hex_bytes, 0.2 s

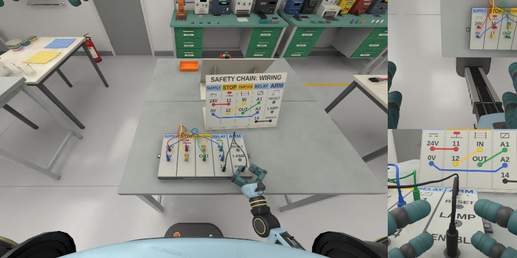R 221 597 255, -13 0 99, 99 -2 13, 37, tips 19 -26 110, 19 27 111, -19 27 111, -19 -26 111. L -271 57 342, 0 100 0, 100 0 0, 112, tips 19 66 131, 19 -66 131, -19 -66 131, -19 66 131. Base. Head 0 53. Camera 1525, 0 80 61, 100 0 0

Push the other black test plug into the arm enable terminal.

8D280B76B8008097FEACC8008008008008008008008008008008008007FB7FC7FF800800800000800800800800800800800800800800800800800800800800800
